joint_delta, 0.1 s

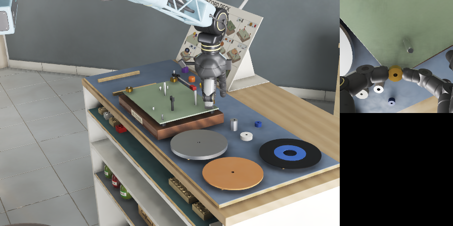R joints 51 86 62 92 -86 62 -28, 748 -142 82, 0 0 -100, 40 92 0, 19, tips 0 -24 157, 30 95 176, 0 19 159, -30 98 175. Torso joints 754. Base. Camera 290 -1661 795, 19 89 -42, 97 -22 -4

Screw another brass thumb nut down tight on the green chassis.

R499503496497498496500485t500504498i500500500m500494497r500500500 B500500500
